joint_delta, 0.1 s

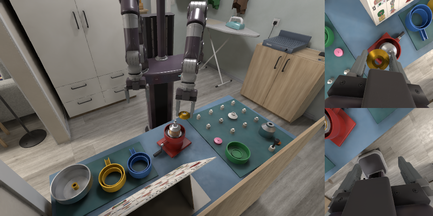R joints 12 -10 32 130 0 19 0, 310 -245 211, 14 -3 -99, -21 -98 0, 94. L joints -29 19 32 86 -1 19 1, 497 -54 214, 36 -19 -91, -49 -87 -1, 57. Torso joints 703. Base. Camera 1025 -317 740, -74 21 -64, 29 96 -1

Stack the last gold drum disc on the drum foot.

R500500500500502500498500 L465543489458511506488496 B500500500
